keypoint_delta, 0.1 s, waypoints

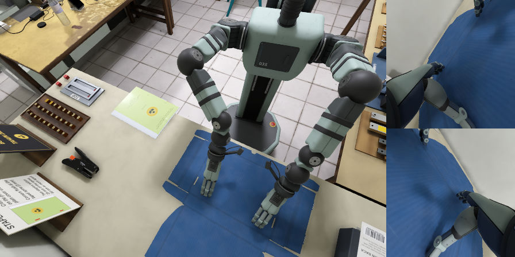R 30 798 197, -5 99 -9, -33 -10 -94, 81, tips 13 -31 89, 18 110 90, 3 111 91, -11 111 88. L 212 799 92, -6 99 -8, 63 10 77, 81, tips 12 31 89, 17 -110 90, 3 -111 91, -10 -111 88. Base. Camera 1606, -6 87 48, 100 6 0

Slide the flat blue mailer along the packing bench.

R499502499499499495502500503t499501501i500500500m500500500r500500500 L500503500500500500500500500t500500500i500500500m500500500r500500500 B500500500
